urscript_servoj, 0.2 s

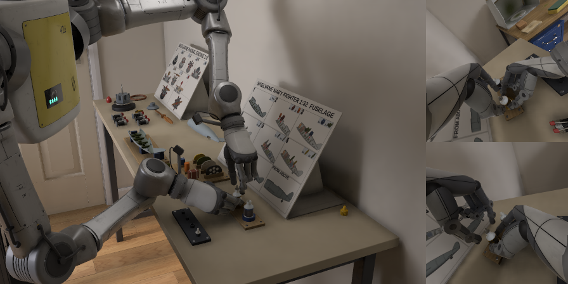R joints 10 4 -66 91 -54 -69 150, 512 109 28, 63 60 -50, 69 -73 0, 10, tips 15 31 134, 18 66 136, 7 49 67, -11 47 60. L joints 87 56 -129 115 -9 -13 95, 518 116 71, 0 0 -100, -48 88 0, 22, tips 14 -24 134, 16 -78 136, 7 -47 80, -11 -43 71. Torso joints 788. Base. Camera 561 -901 597, -10 92 -37, 100 10 -2
servoj([0.1726, 0.0692, -1.1470, 1.5969, -0.9397, -1.2017, 2.6129]) # right
rq_move(231) # right
set_thumb([0.015, 0.031, 0.134]) # right
set_index([0.018, 0.066, 0.136]) # right
set_middle([0.007, 0.049, 0.067]) # right
set_ring([-0.011, 0.047, 0.060]) # right
servoj([1.5179, 0.9723, -2.2555, 2.0103, -0.1489, -0.2354, 1.6666]) # left
rq_move(201) # left
set_thumb([0.014, -0.024, 0.134]) # left
set_index([0.016, -0.078, 0.136]) # left
set_middle([0.007, -0.047, 0.080]) # left
set_ring([-0.011, -0.043, 0.071]) # left
set_torso([0.788])
set_base([0.000, 0.000, 0.0000])

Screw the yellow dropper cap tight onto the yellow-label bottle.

servoj([0.1744, 0.0688, -1.1471, 1.5886, -0.9403, -1.2002, 2.6152]) # right
rq_move(255) # right
set_thumb([0.020, 0.053, 0.127]) # right
set_index([0.021, 0.044, 0.127]) # right
set_middle([0.007, 0.048, 0.068]) # right
servoj([1.5489, 0.9809, -2.2687, 2.0436, -0.1201, -0.2717, 1.6879]) # left
set_thumb([0.014, -0.025, 0.134]) # left
set_base([0.000, 0.000, 0.0002])
